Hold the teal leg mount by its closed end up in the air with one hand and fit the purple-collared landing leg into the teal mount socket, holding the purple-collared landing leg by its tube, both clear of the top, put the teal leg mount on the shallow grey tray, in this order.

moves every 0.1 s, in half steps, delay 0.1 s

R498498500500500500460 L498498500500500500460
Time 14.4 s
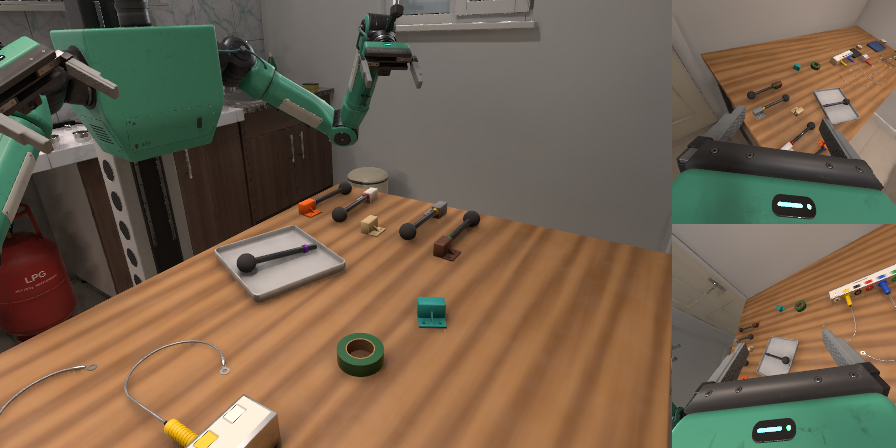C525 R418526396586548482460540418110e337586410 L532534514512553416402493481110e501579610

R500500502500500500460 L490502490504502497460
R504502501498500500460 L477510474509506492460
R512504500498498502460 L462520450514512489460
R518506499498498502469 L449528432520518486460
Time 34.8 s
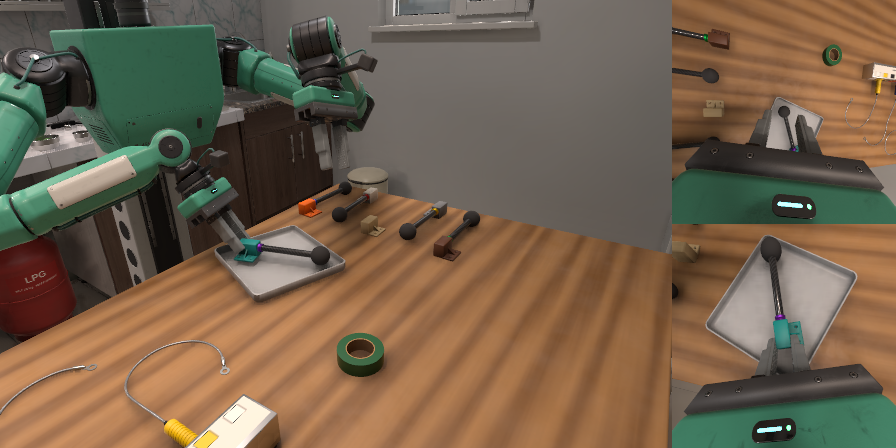C525 R452597436554582483472499404020e344571401 L498557432514591460436477427036e506550536

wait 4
R500498502500500500500
hold
hold
hold
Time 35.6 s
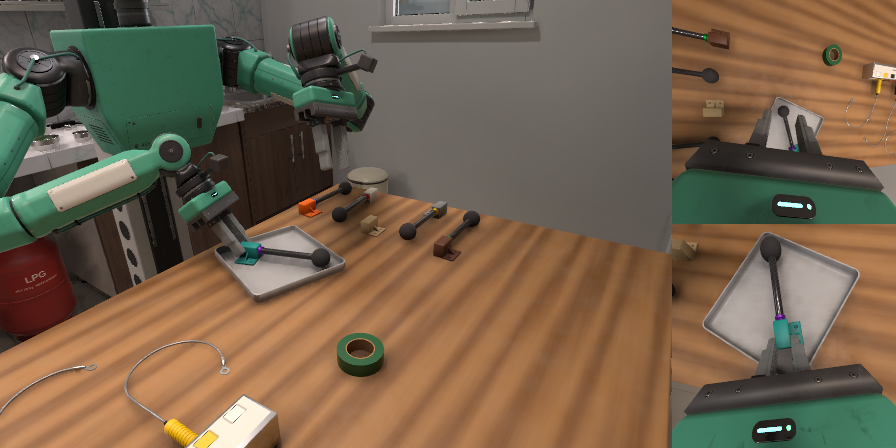C525 R452598436555582483472499404020e343572401 L498557432514591460436477427036e506550536

R498498502500500500516
hold
hold
hold
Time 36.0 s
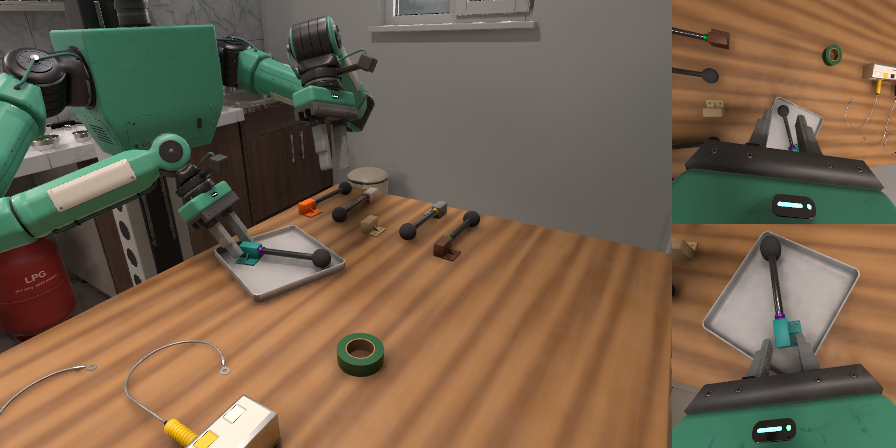C525 R452598436555582483472499404036e343572401 L498557432514591460436477427036e506550536

hold
R496488503
R491472504
R486444503499500504500
R487418498500502510500
R504410487499502518500
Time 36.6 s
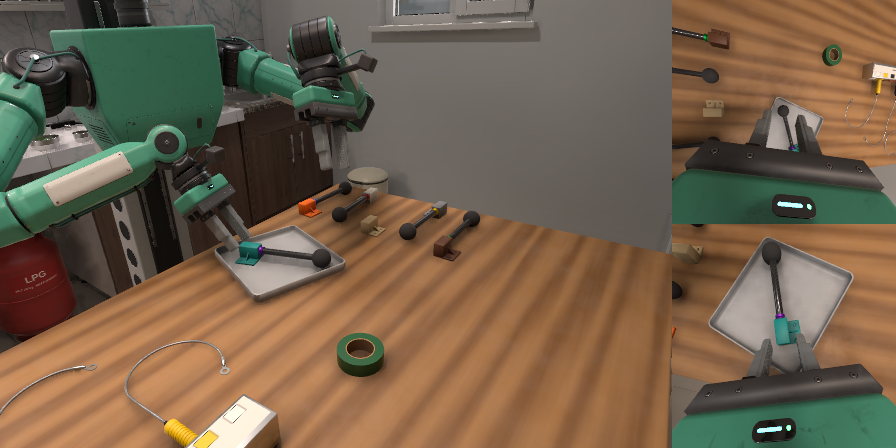C525 R451592436554582483472499404036e344569400 L498557432514591460436477427036e506550536

R525420471498502525500
R536438465498502525500
R533458469500502520500
R519478480
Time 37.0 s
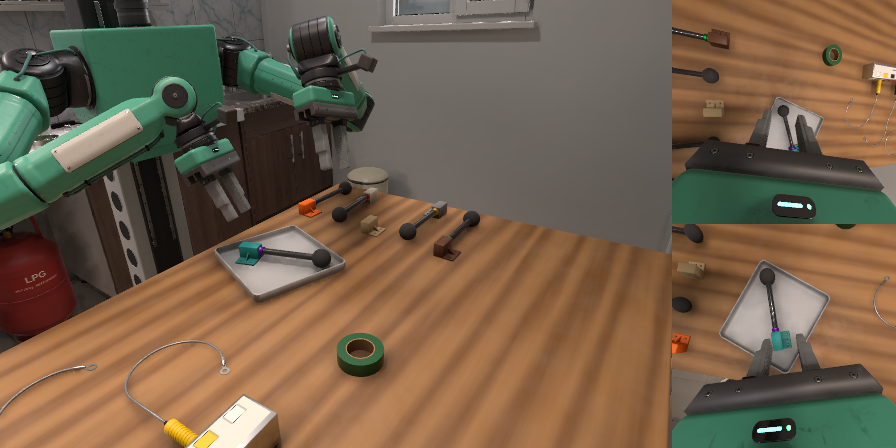C525 R454576431541589482471494404036e357559397 L499557432514591460436477427036e506550536

R507490493499500504500
hold
hold
R500498502
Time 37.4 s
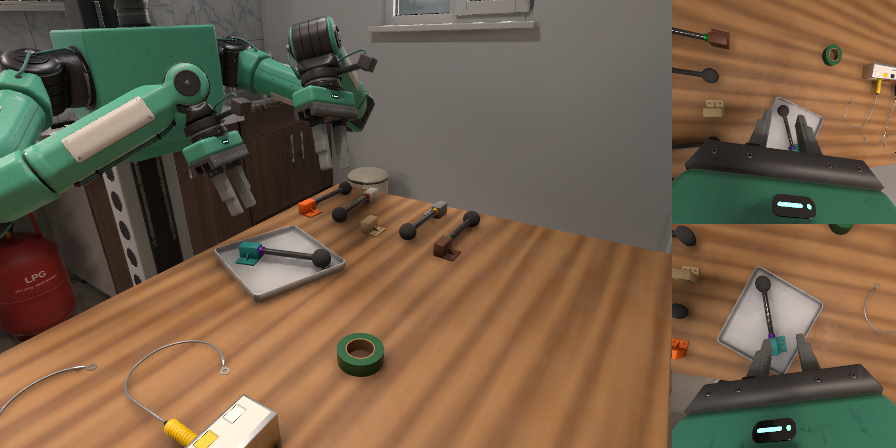C525 R457573428536592481471492405036e362557397 L498557432514591460436477427036e506550536

hold
hold
hold
hold
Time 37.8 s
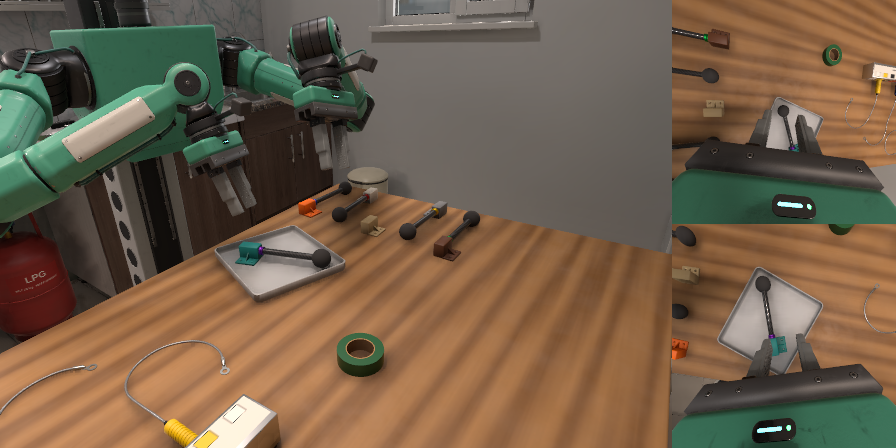C525 R457573428536592481471492405036e362557397 L499557433514591460436477427036e506550536

hold
hold
hold
hold
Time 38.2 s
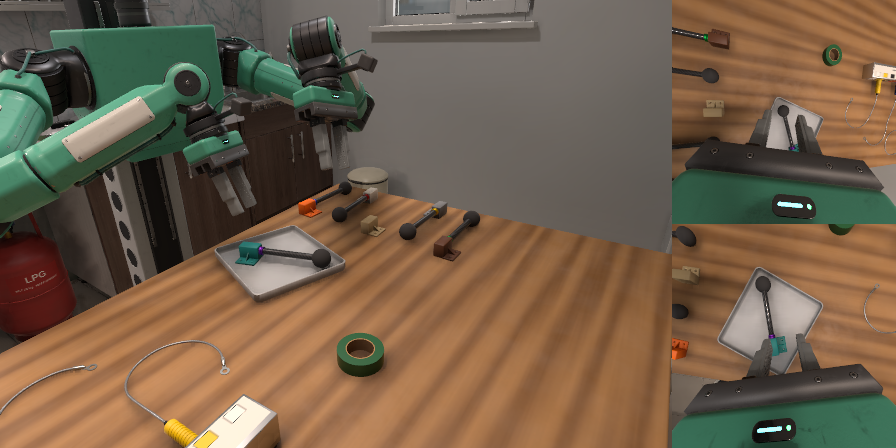C525 R457573428536591481471492405036e362557397 L499557433514591460436477427036e506550536

done
